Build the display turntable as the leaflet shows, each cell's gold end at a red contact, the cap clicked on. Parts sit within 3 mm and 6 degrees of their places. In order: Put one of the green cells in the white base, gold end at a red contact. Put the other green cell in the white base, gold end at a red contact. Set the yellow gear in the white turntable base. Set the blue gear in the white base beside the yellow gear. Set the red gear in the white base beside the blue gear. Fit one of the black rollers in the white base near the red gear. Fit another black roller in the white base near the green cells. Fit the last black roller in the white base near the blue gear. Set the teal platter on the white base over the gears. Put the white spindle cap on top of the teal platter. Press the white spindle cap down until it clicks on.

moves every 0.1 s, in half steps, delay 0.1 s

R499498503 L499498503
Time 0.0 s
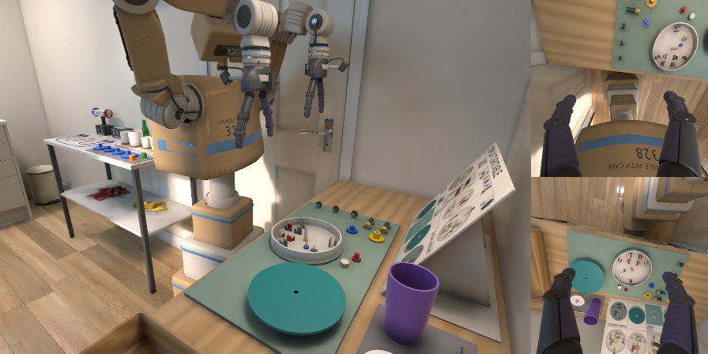C518 R494525407500600500544500590126t500426646i500574647e439453395 L537517468500600500456500410126t500575646i500426647e514451527

B501496498
B502486492
B503472485
B504459477
B506449472
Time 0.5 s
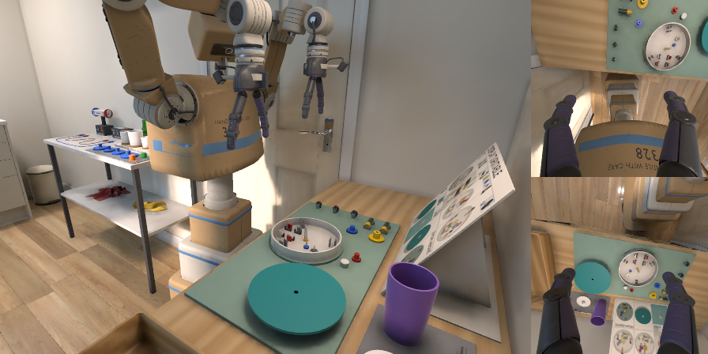C518 R487525396500600500547500588126t500426646i500574647e431453385 L533517455500600500452500412126t500575646i500426647e511452514

R495498499 L495498499 B507441468
B507438466
B506440466
B505445469
B505452474
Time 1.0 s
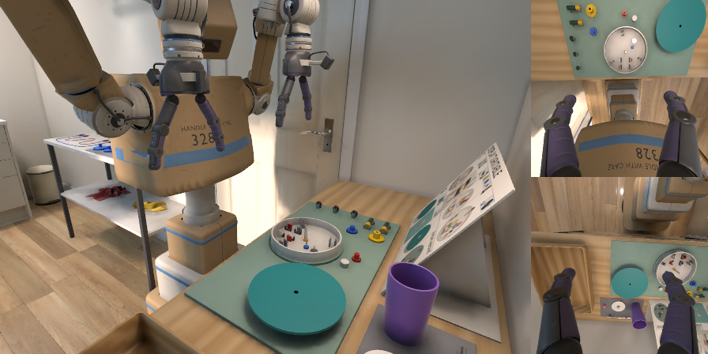C518 R462526363500600500558499582126t500426646i500574647e405453360 L514517416500600501442501418126t500575646i500426647e500451479

B504463480
B503476487
B501489494
hold
hold
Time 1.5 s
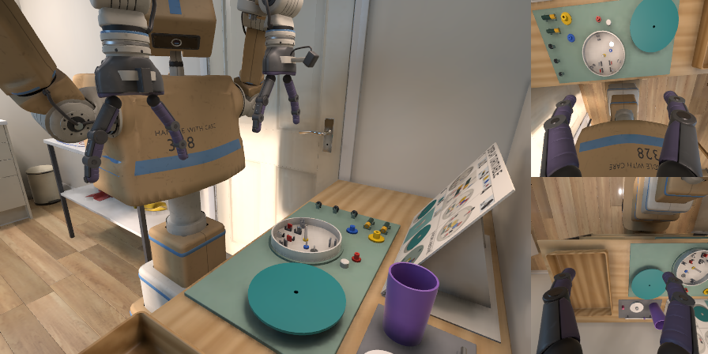C518 R452525354500600500561500579126t500426646i500574647e396452352 L507517404500600500439500421126t500575646i500426647e496451467

hold
hold
R497498499t500505500i500494500 L506504503500496500500t500495500i500506500
Rt500512500i500488500 L519512512500488500500t500488500i500512500
L538524522501474502500t500488500i500512500
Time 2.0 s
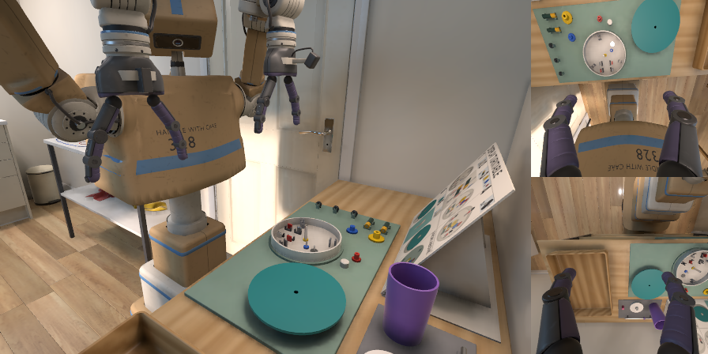C518 R452525353500600500561500579121t500431646i500568647e396453352 L508519405500600501442500419121t500569646i500432647e498451467

Rt500510499i500490499 L554536526501458502500t500490500i500511500
Rt500507500i500489500 L569548532501440502500t500493500i500511500
Rt500506500i500489500 L575554535499428503500t500495500i500511500
Rt500505500i500488500 L575554538500420504500t500495500i500511500
Rt500506500i500489500 L571550535500420504500t500494500i500511500
